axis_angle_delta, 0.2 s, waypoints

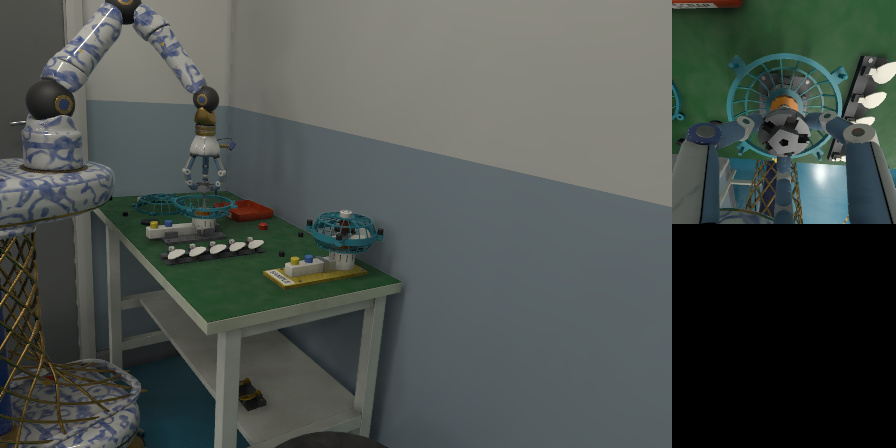R 408 -190 160, 0 0 -100, -70 -71 0, 55, tips 0 -35 146, 31 18 146, -31 18 146. Base. Camera -667 -1376 509, 81 53 -27, 57 -82 9

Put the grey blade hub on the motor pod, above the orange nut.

position: 0.0 -0.1 -0.4; rotation: 0.00 0.02 -1.00 0.8; gripper: 4.0; thumb: 0.0 0.8 -0.2; index: -1.2 -0.6 -0.3; middle: 1.1 -0.6 -0.3
base: 0.0 0.0 0.0
